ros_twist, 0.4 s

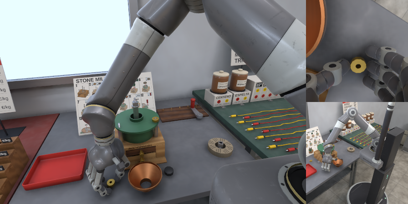R 356 421 24, -1 4 -100, -47 88 4, 29, tips 0 -25 175, 30 22 177, 0 27 178, -30 22 177. Base. Camera -80 323 533, 89 -13 -44, -16 -99 -3

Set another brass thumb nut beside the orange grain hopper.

twist: {linear: {x: 0.000, y: 0.000, z: 0.000}, angular: {x: 0.00, y: 0.00, z: 0.00}}
gripper: {position: 0.049}
thumb: {thumb_x: 0.000, thumb_y: -0.031, thumb_z: 0.002}
index: {index_x: 0.000, index_y: 0.016, index_z: 0.003}
middle: {middle_x: 0.000, middle_y: 0.007, middle_z: 0.001}
ring: {ring_x: 0.000, ring_y: 0.016, ring_z: 0.003}
cmd_vel: {linear: {x: 0.000, y: 0.000}, angular: {z: 0.000}}
